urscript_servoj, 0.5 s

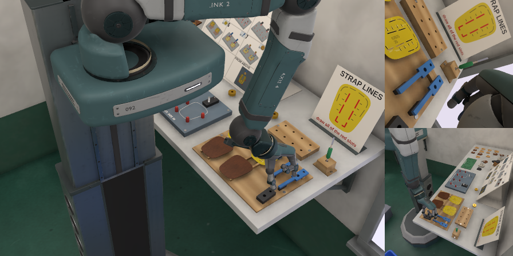R joints -72 82 115 -59 -31, 186 380 895, 34 4 -94, -12 99 0, 42, tips 15 8 124, 15 86 125, 6 44 74. Torso joints 954. Base. Camera 750 -267 1823, -63 39 -67, 52 86 2
servoj([-1.2619, 1.4362, 2.0040, -1.0251, -0.5416])
rq_move(142)
set_thumb([0.015, 0.008, 0.124])
set_index([0.015, 0.086, 0.125])
set_middle([0.006, 0.044, 0.074])
set_torso([0.954])
set_base([0.000, 0.000, 0.0000])

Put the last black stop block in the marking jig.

servoj([-1.2918, 1.5451, 2.0230, -1.1529, -0.5549])
set_index([0.015, 0.087, 0.125])
set_base([0.000, 0.000, 0.0001])
